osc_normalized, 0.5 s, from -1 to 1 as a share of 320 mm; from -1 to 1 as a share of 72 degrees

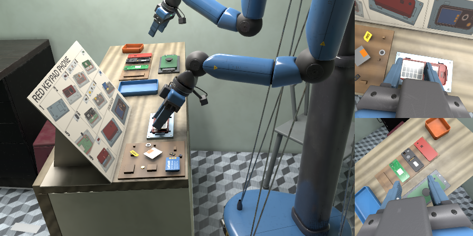R 424 -525 171, 43 -38 -82, -67 -74 -1, 62. L 513 30 41, 59 -7 -80, -21 -97 -7, 52. Base. Camera 608 967 592, -14 -85 -50, -98 20 -6

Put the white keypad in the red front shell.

[0.000, 0.000, 0.000, 0.000, 0.000, 0.000, -0.32, 0.000, -0.001, -0.017, -0.003, 0.000, 0.000, -0.05, 0.000, 0.000, 0.000]
